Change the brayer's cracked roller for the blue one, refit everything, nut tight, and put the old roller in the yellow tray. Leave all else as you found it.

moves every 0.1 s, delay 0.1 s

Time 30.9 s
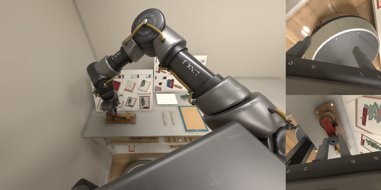C549 R456634330500600500495500600026e507529334 L437773222517597519569474567110e439647235 E478549

R500500500500440500500e500500500
R500500500500440500500e501501501
R500500500500440500500e502502502
R500500500500444500510e500500500
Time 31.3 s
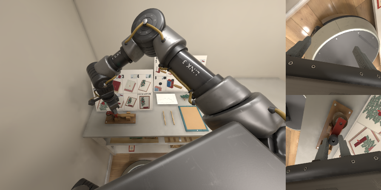C549 R455634330500600500423500563026e507529334 L437773222517597519569474567110e439647235 E478549

R500500500500463500508
R500500500500484500500
hold
hold
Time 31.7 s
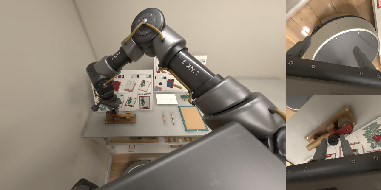C549 R455634330500600500406500534034e507529334 L437773222517597519569474567110e439647235 E478549

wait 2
R501500500500524501500
R501500500500547501500
R501500500500559500500
R500500501500559500500
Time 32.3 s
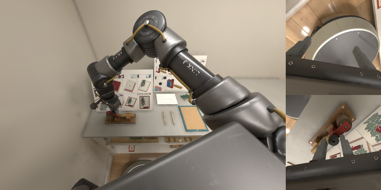C549 R456634330500600500428500569034e509532336 L437773222517597519569474567110e439647235 E478549

R499500500500559500500
R500500500500560500500
R500500500500560500500
R500500500500560500500
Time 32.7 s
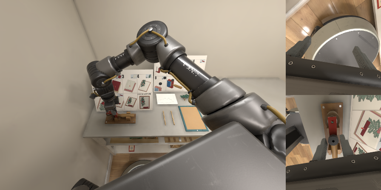C549 R456634330500600500503500600034e511539339 L437773222517597519569474567110e439647235 E478549

R500501500500559500500
R500500500500560500500e502504502
R500500500500560500500e500500500
R500499500500560500500e499497499
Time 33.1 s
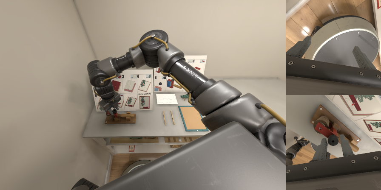C549 R456634330500600500576500565034e511542340 L437773222517597519569474567110e439647235 E478549

R501500500500559500500e500501500
R500500500500559500500e499497499
R500500500500560500500
R500499500500560500500e499498499
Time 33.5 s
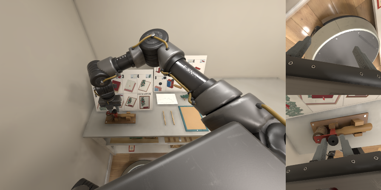C549 R455635330500600500599500488034e511542340 L437773222517597519569474567110e438647235 E478549

R501501500499560500500e500501500
R500500500500559500500e499497499
R500500500500560500500e500500500
R500500499500559500500e499498499
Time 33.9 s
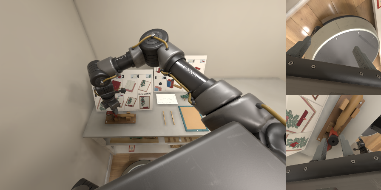C549 R456635330500600500557500418034e511542340 L437773222517597519569474567110e438647235 E478549

R500500499500560500500e501502501
R500499500500557500486e499498499
R500500500500537500500
R500500500500512500500
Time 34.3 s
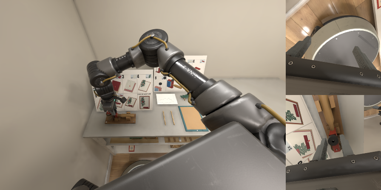C549 R455634330500600500482500402026e511541340 L437773222517597519569474567110e439647235 E478549

R501500500499480500500e499492498
R501500500499456500500
R500500500500443500493
R500500500500440500500
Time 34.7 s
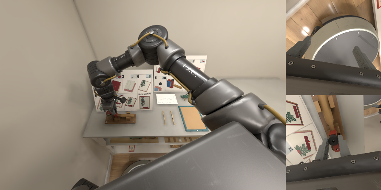C549 R456634330500600500515500401025e510538339 L437773222517597520569474567110e439647235 E478549

R500500500500440500500e495485493
R500500500500440500504
R500500500501440500500
R500500500501440500500e494484491
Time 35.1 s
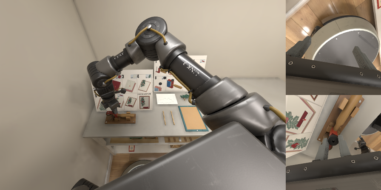C549 R455634330500600500584500445025e508532336 L437773222517597519569474567110e439647235 E478549

R500500500500440500500e495488493
R500500500500440500500e497492495
R500500500500441500500e500500500
R500500500500440500500e500501500
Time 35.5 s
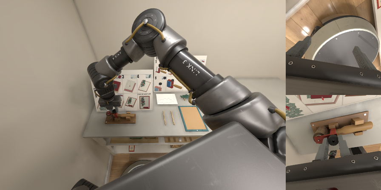C549 R456634330500600500597500525025e507529334 L437773222517597519569474567110e439647235 E478549

R500500500500440500500e501501501
R501500500501440500500e500501500
R500500500501440500500e500500500
R500500500500440500500e499501500
